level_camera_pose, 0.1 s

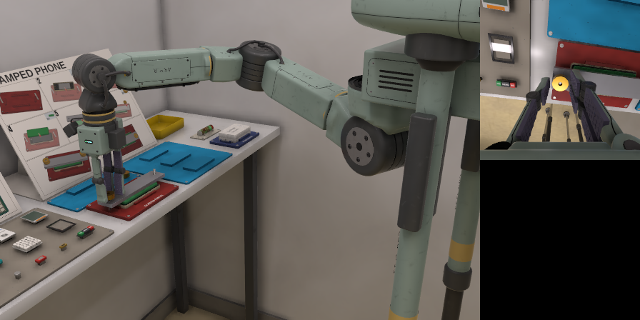R -282 456 988, 0 100 0, 36 0 93, 33. Base. Camera 1332, -1 37 93, 100 2 0
R429614497500600500536500593033 B500500500

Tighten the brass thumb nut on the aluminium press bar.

R429614497500600500483500599033
